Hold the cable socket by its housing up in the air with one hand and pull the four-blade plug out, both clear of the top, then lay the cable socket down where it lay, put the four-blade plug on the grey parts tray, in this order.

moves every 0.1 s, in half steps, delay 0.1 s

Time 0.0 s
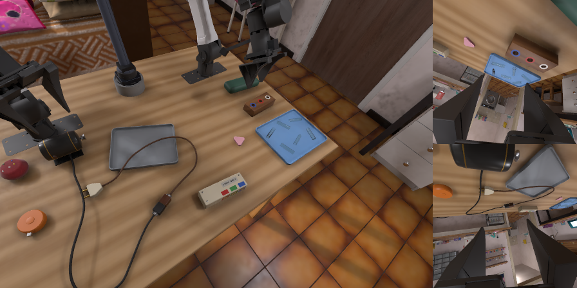C554 R419602330563568463549502587075 L545613394532579449565521573075

hold
R501500498501504498500 L493502492500504500500
R504500493504510493497 L484502475499510498496
R512498484510522484500 L469504451496520495500
R519498473515534473500 L450506423496532493497
R531496466521544460500 L437510400493540490500
R542496458527548450495 L429512381492544488497
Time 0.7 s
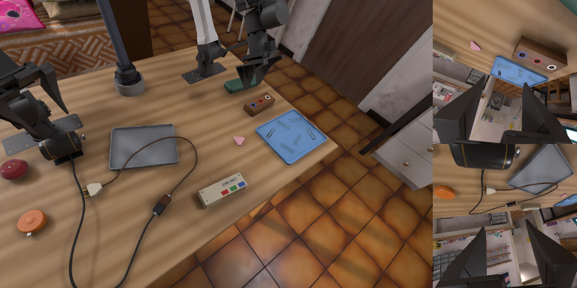C554 R419602328562567459555499583072 L541613389529579445571520567068

R548492452533550442500 L424512370492546486500
R555488448535550437497 L423508362489548484497
R561484444540546432500 L423502356487550483500
R566484441546542430497 L425490347482550482497
R569484438550538431500 L425482339478554482500
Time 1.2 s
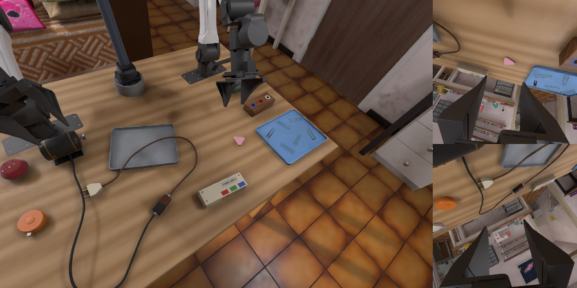C554 R423602320564558449574471560064 L524618370513578439590517541062

R568482436554532430496 L422482337478556482497
R570478435557528431500 L421488340478558482500
R568478436558524430500 L418492343480560483500
R565476439560518434500 L412496347480562483500
R561476444554514438497 L408500352483562484496
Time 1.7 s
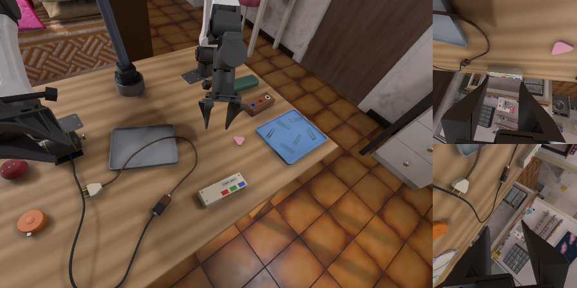C554 R432603309570552451569433528057 L510619345498574432599512510056

R553478453549508446500 L408506360483562486500
R542478465539506455500 L409512369486560488500
R530478476527502465500 L413522378488558489500
R519482488 L419532389488556489500
L422540398491552490500
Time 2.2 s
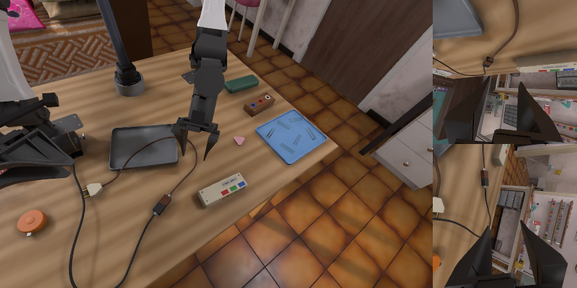C554 R440601300579545459550414502054 L495620322481570431597504478052

L425546410493550490500
L431544423495546491500
L442538438496540493500
L457530461500530494500
L471522481
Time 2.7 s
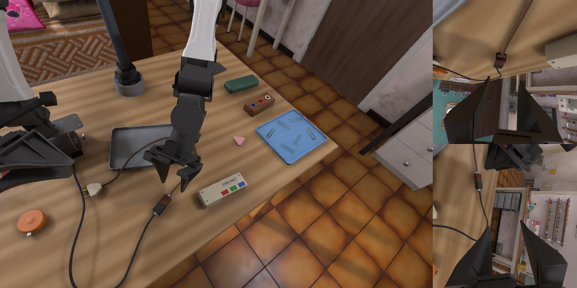C554 R441599299582542460545411499054 L484626305468568433589497454052

L482518495503514497500
L487514500
hold
L487524504507506502500
L483542505509502503500
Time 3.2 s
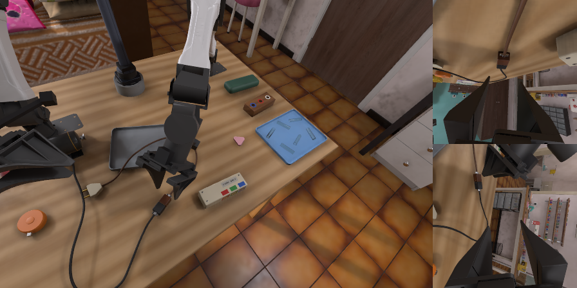C554 R441599299582542460545411499054 L481628303465568435586495448052

L479562506512500507500
L476580505515500508500
L475588501515498508500
L477586499513498509500
L480568496
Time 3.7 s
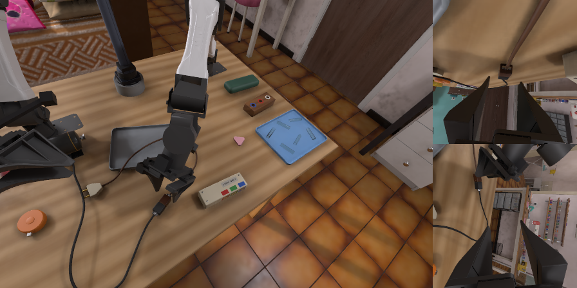C554 R441599299582542460545411499054 L480635303464570439586499449052

L482546495
hold
hold
L484524496502502506460
L485524498503502503460
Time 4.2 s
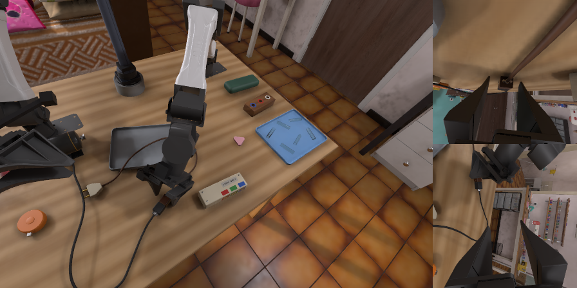C554 R441599299582542460545411499054 L479639303464571440586501450052

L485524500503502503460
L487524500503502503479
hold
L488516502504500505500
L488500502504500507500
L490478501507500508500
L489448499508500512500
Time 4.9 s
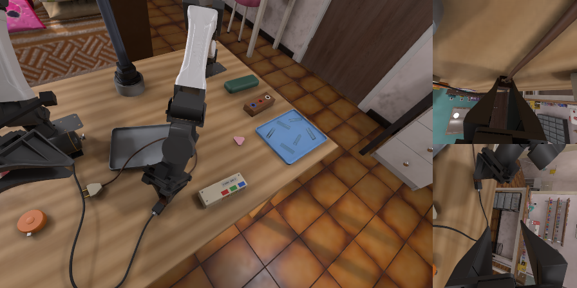C554 R441599299582542460545411499054 L479639302464571439587502450021

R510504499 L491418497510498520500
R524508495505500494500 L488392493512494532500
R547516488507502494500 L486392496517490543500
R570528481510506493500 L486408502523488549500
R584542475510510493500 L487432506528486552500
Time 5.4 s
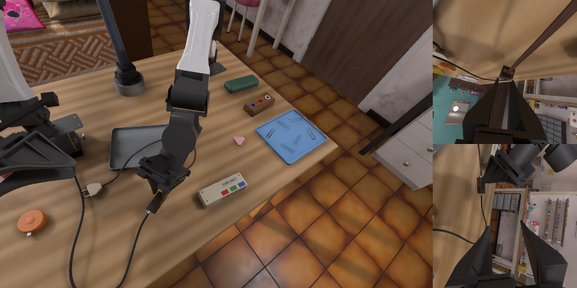C554 R444599299583541462544410499054 L478625300457568440587513452022

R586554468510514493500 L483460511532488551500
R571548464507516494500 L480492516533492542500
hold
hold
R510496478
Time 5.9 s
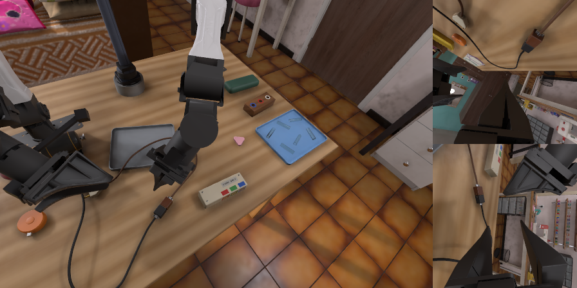C554 R457608297583543464543410491054 L477615300446562443584535459000

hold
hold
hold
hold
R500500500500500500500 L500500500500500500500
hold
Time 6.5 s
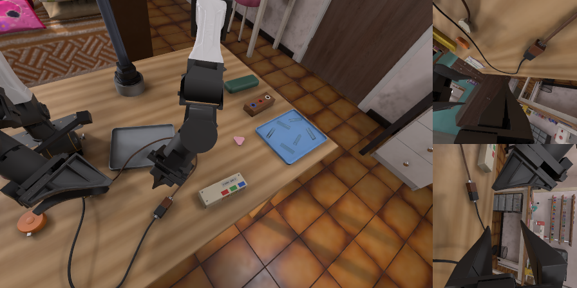C554 R457606295583540460541409493054 L476616301444563446583539460000

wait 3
L506512500496500493526
L511524501491502484540
L520544503483504472540
L528560504475506459525
L533556498466510450500
L530542489459512446500
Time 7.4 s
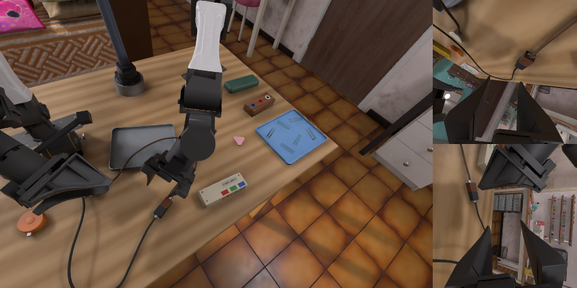C554 R457606295583540460541409493054 L477625303448567447585534460052

L524526474461512453500
L517516466468510464500
L511510461478506475500
L507518467489504484500
L501532475499502490500
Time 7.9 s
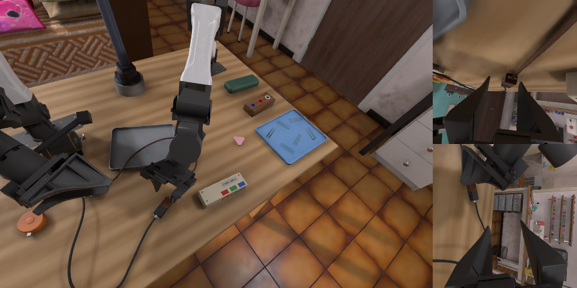C554 R457606295583540460541409493054 L480636304460571442587510452052

L496540478504502493500
L493544485
hold
hold
hold
